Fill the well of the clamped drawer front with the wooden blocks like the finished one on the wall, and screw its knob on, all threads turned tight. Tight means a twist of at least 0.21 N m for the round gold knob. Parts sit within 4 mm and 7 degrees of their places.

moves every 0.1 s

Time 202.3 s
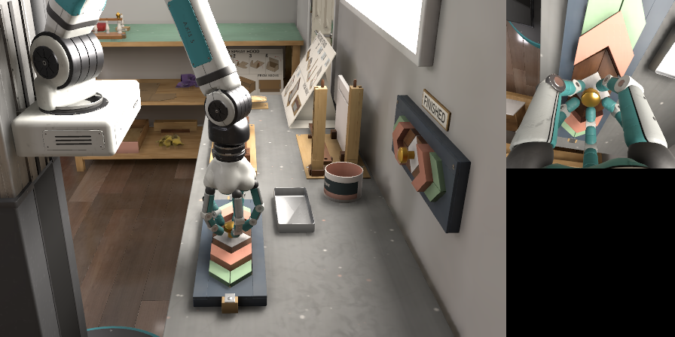C524 R490639496500600500586500448039t500472646i527491647m516522646r484522646l474492646e445488520

R500500500500447500500
R500500500500447500500
R499499500500448500500
R499499500500448500500
R499499500500447500500
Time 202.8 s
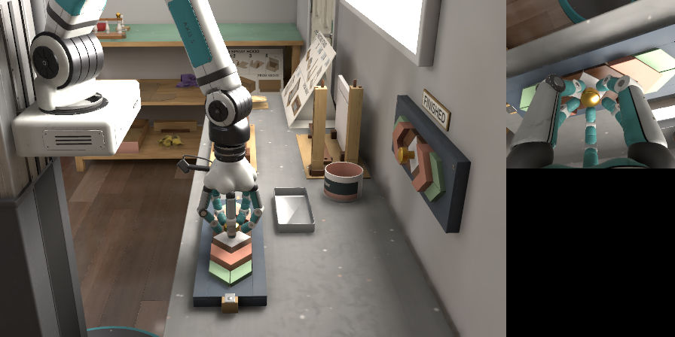C524 R490639496500600500590500543039t500472646i527491647m516522646r484522646l474492646e445488520

R499499500500447500500
R499499500500448500500
R499500500499448500500
R499500500499448500500
R499499500500448500500
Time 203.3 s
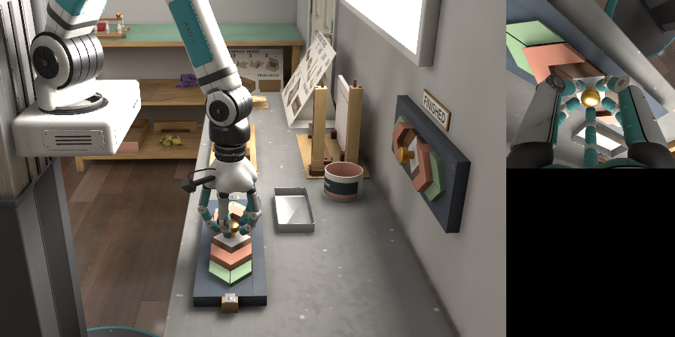C524 R490639496500600500515500599039t500472646i527491647m516522646r484522646l474492646e445488520

R499499499500447500500
R499499499500447500500
R499499500500448500500
R499499500500448500500
R499500500500457500500
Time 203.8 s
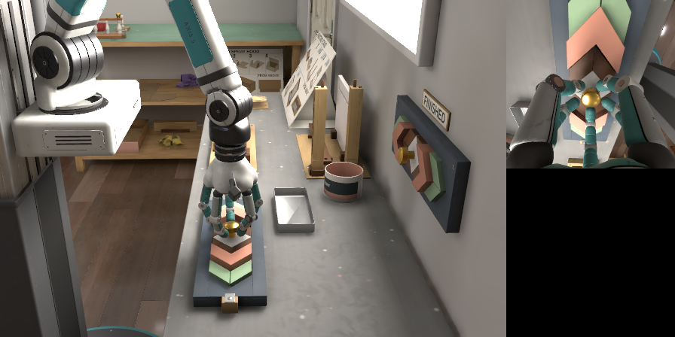C524 R490639496500600500427500568039t500472646i527491647m516522646r484522646l474492646e445488520

R499500500500478500500
R499499500
hold
hold
R499499500500501500500t500502500i497501500m498498500r501498500l503501500
R499499500500503500500t500504500i495502500m497496500r502497500l504501500
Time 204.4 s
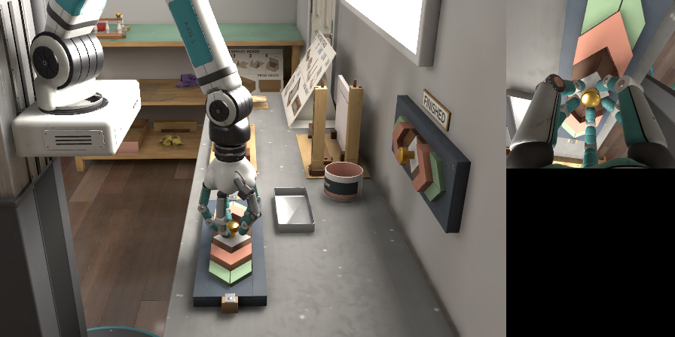C524 R490639496500600500420500560039t500473646i526491647m516522647r484522646l474492646e445488520

R499499500500505499500l504501500
R499500500500508499500t500504500i495502500m497496500r502497500l505501500
R499500500500520500500t500504500i495502500m497496500r502497500l504501500
R499499500500532500500t500504500i495502500m497496500r502497500l505501500
R499499500500542500500t500499501i500500499m499500500r502497501l500500499
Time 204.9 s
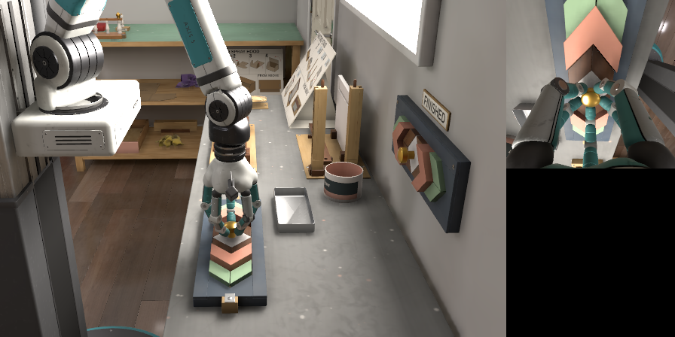C524 R490639496500600500442500581028t500478647i521493648m513517647r487518646l479493647e445488520

R499500500501549500500t500501499i496501498m497497498r501499499l503501498
R499500500501552500500t500507497i489504495m493491495r505493496l510503495
R499499500500553500500t500512494i483506491m489486491r508488492l517505492
R499499500500553500500t500514493i481507489m488484489r510486490l519505490
R500499500500552500500l519505490
